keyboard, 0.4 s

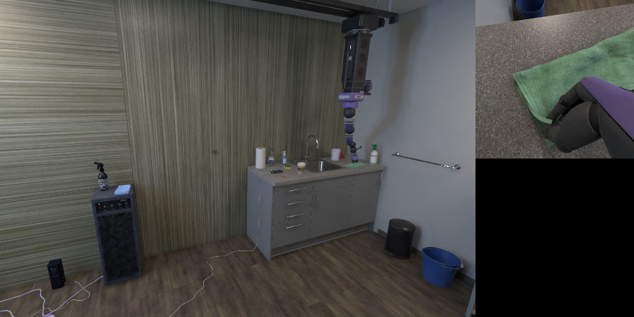R 1497 741 2841, 47 72 51, -16 64 -75, 0, tips 18 39 122, 21 53 120, 5 45 116, -12 48 115, -27 74 108. Base. Camera 772, 0 24 97, 100 0 0

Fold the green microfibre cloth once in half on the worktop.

> a1 w3 k2 q6 l2
